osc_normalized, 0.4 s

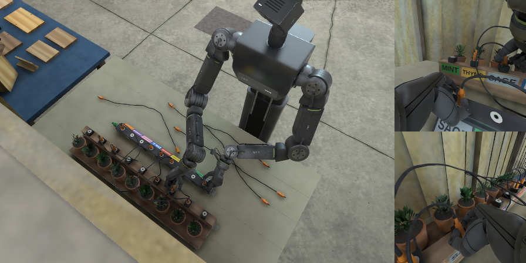R 645 -70 104, 51 38 -77, 55 -83 -5, 0, tips 22 30 89, 16 47 89, 6 38 53, -9 36 47, -19 35 43. L 526 10 43, 56 -48 -68, -74 -65 -15, 1, tips 20 -30 90, 16 -49 91, 6 -38 53, -9 -37 47, -18 -35 43. Base. Camera 908 244 1314, -41 -29 -87, -58 81 0

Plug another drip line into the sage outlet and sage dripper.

[0.001, 0.001, -0.003, -0.005, 0.001, -0.011, 1.00, 0.000, 0.000, 0.000, 0.000, 0.000, 0.000, 0.000, 0.000, 0.000, 0.000, 0.000, 0.000, 0.000, 0.000, 0.000, 0.000, 0.000, 0.000, 0.000, 0.000, 0.000, 1.00, 0.000, 0.000, 0.000, 0.000, 0.000, 0.000, 0.000, 0.000, 0.000, 0.000, 0.000, 0.000, 0.000, 0.000, 0.000, 0.000, 0.000, 0.000]
